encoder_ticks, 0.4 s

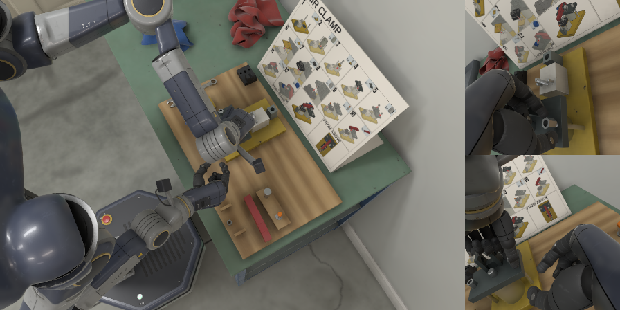R joints -18 -39 0 121 -12 -14 84, 373 -89 139, 50 73 -47, 82 -57 0, 10, tips 15 29 124, 15 64 125, 6 43 74, -10 40 66, -21 39 59. L joints -14 88 -117 73 66 -90 115, 465 -38 122, -10 19 -98, -90 -44 0, 8, tips 15 -30 125, 15 -64 125, 6 -43 72, -10 -40 66, -22 -40 59. Torso joints 696. Base. Camera 267 -411 1049, 16 33 -93, 88 -48 -2
1843,1603,2047,3425,1917,1884,3008,10,15,29,124,15,64,125,6,43,74,-10,40,66,-21,39,59,1890,3046,719,2878,2804,1026,3354,8,15,-30,125,15,-64,125,6,-43,72,-10,-40,66,-22,-40,59,696,0,0,2048

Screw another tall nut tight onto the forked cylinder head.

1843,1604,2047,3425,1917,1884,3008,10,15,30,124,15,64,125,6,43,74,-10,40,65,-21,39,59,1893,3047,716,2883,2799,1031,3346,0,15,-36,125,15,-59,125,6,-43,74,-10,-40,65,-22,-39,59,696,0,0,2048
